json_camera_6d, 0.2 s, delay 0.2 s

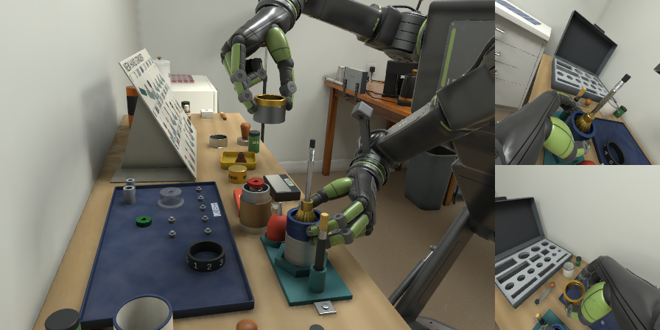R 26 -82 497, 21 97 -11, -87 14 -48, 24, tips 15 19 124, 15 71 125, 6 45 63, -10 43 56, -22 42 51. L 88 85 566, -90 42 -13, -29 -35 89, 47, tips 15 -16 124, 24 -78 125, 6 -78 125, -10 -43 56, -22 -42 50. Base. Camera 350, 3 -94 -35
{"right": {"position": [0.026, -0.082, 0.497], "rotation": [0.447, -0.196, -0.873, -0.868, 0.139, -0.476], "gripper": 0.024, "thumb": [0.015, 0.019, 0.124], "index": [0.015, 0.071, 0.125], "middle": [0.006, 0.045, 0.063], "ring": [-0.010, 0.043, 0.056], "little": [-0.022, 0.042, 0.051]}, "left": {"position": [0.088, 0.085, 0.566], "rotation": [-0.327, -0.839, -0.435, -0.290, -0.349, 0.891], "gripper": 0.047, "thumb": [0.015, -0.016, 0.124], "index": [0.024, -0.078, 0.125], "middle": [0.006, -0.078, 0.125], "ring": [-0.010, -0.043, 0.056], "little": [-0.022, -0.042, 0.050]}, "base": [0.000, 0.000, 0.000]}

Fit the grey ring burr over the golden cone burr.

{"right": {"position": [0.086, -0.054, 0.518], "rotation": [0.615, -0.234, -0.753, -0.725, 0.207, -0.657], "gripper": 0.009, "thumb": [0.016, 0.030, 0.122], "index": [0.016, 0.060, 0.123], "middle": [0.006, 0.045, 0.062], "ring": [-0.011, 0.043, 0.056], "little": [-0.022, 0.042, 0.051]}, "left": {"position": [0.088, 0.085, 0.567], "rotation": [-0.327, -0.839, -0.435, -0.290, -0.348, 0.891], "gripper": 0.033, "thumb": [0.017, -0.047, 0.117], "index": [0.023, -0.062, 0.122], "middle": [0.006, -0.063, 0.121], "ring": [-0.010, -0.043, 0.055], "little": [-0.022, -0.042, 0.051]}, "base": [0.000, 0.000, 0.000]}
